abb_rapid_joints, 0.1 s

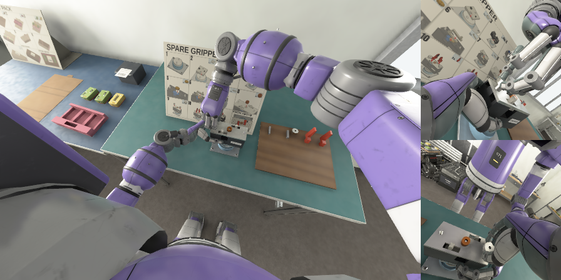R joints 88 1 -92 62 116 -93 -108, 379 77 990, 0 1 -100, -97 23 1, 19, tips 17 29 124, 23 62 125, 6 62 125, -10 40 65. L joints 2 15 -5 96 97 -47 -6, 380 46 920, -3 -98 -19, -100 3 -1, 50, tips 16 -14 124, 21 -79 126, 4 -79 125, -12 -78 122. Torso joints 524. Base. Head 15 61. Camera 85 17 1402, 47 13 -87, 26 -97 0
T_ROB_R: MoveAbsJ [88.4,1.2,-91.9,61.5,115.7,-92.7,-107.5], vmax, fine, tool0;
T_ROB_R: g_MoveTo 18.8;
T_ROB_R: Set_thumb [16.6,28.6,124.2];
T_ROB_R: Set_index [23.5,62.3,124.5];
T_ROB_R: Set_middle [6.2,62.5,124.9];
T_ROB_R: Set_ring [-10.1,40.2,65.0];
T_ROB_L: MoveAbsJ [1.9,15.0,-5.5,95.9,96.6,-47.4,-5.7], vmax, fine, tool0;
T_ROB_L: g_MoveTo 49.9;
T_ROB_L: Set_thumb [15.6,-13.9,124.3];
T_ROB_L: Set_index [21.2,-78.6,125.6];
T_ROB_L: Set_middle [4.4,-79.1,125.2];
T_ROB_L: Set_ring [-11.9,-78.4,121.7];
Set_torso [524.1];
Set_base [0.0,0.0,0.0];
Set_head [15.0,61.0];

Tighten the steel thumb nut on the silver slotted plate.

T_ROB_R: MoveAbsJ [87.6,5.9,-90.4,67.8,115.3,-85.7,-95.6], vmax, fine, tool0;
T_ROB_R: g_MoveTo 1.5;
T_ROB_R: Set_thumb [18.5,56.8,113.7];
T_ROB_R: Set_index [21.8,51.6,121.0];
T_ROB_R: Set_middle [5.2,50.5,118.9];
T_ROB_R: Set_ring [-10.1,40.2,62.7];
T_ROB_L: MoveAbsJ [2.0,15.0,-5.6,95.8,96.3,-47.3,-5.4], vmax, fine, tool0;
T_ROB_L: g_MoveTo 35.4;
T_ROB_L: Set_thumb [15.8,-51.0,114.2];
T_ROB_L: Set_index [21.1,-57.7,121.5];
T_ROB_L: Set_middle [3.8,-68.4,123.1];
T_ROB_L: Set_ring [-11.7,-72.7,120.8];
Set_base [0.0,-0.1,0.0];
